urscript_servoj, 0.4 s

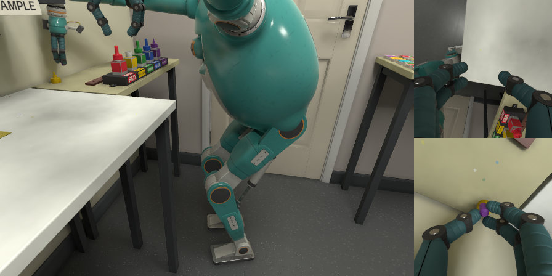R joints 118 47 -76 66 -89 86 121, 666 -122 883, 14 3 -99, -24 97 0, 3, tips 0 -11 145, 12 12 146, -12 6 145. L joints 131 95 -68 129 -57 101 58, 355 249 1015, 0 0 -100, 98 -17 0, 42, tips 0 30 146, 12 -29 147, -12 -29 146. Torso joints 364. Base. Camera 217 886 1056, -9 -88 -46, -100 10 1
servoj([2.0568, 0.8169, -1.3240, 1.1499, -1.5570, 1.4942, 2.1205]) # right
rq_move(248) # right
set_thumb([0.000, -0.011, 0.145]) # right
set_index([0.012, 0.012, 0.146]) # right
set_middle([-0.012, 0.006, 0.145]) # right
servoj([2.2877, 1.6608, -1.1894, 2.2516, -0.9951, 1.7571, 1.0041]) # left
rq_move(169) # left
set_thumb([0.000, 0.030, 0.146]) # left
set_index([0.012, -0.029, 0.147]) # left
set_middle([-0.012, -0.029, 0.146]) # left
set_torso([0.364])
set_base([0.000, 0.000, 0.0000])

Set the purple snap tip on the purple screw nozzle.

servoj([2.0437, 1.1487, -1.3025, 1.5799, -1.4855, 1.5212, 2.2379]) # right
rq_move(255) # right
set_thumb([0.000, -0.007, 0.143]) # right
set_index([0.012, 0.007, 0.144]) # right
set_middle([-0.012, 0.007, 0.144]) # right
servoj([2.2829, 1.6600, -1.1926, 2.2537, -0.9992, 1.7534, 1.0038]) # left
rq_move(168) # left
set_index([0.012, -0.030, 0.147]) # left
set_torso([0.365])
set_base([0.000, 0.000, -0.0001])
